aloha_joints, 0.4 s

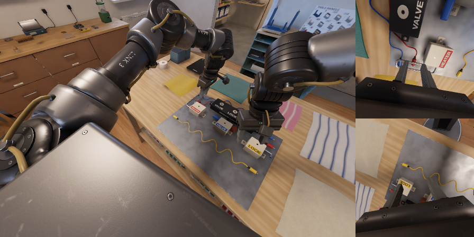R joints 121 0 -115 108 -69 32 -12, 422 -76 164, -11 -22 -97, -43 89 -16, 63. L joints 105 8 -127 64 -68 25 44, 646 194 84, 1 8 -100, -98 21 1, 32. Torso joints 732. Base. Camera 114 39 559, 51 32 -80, 53 -85 0
[1.832, 0.145, -2.219, 1.124, -1.179, 0.436, 0.763, 0.29, 2.116, -0.001, -2.010, 1.892, -1.199, 0.558, -0.212, 0.57, 0.732, 0.000, 0.000, 0.000]

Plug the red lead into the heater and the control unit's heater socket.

[1.809, 0.144, -2.221, 1.123, -1.165, 0.418, 0.772, 0.29, 2.097, -0.010, -2.108, 1.776, -1.248, 0.592, 0.426, 0.48, 0.733, 0.000, 0.000, 0.000]
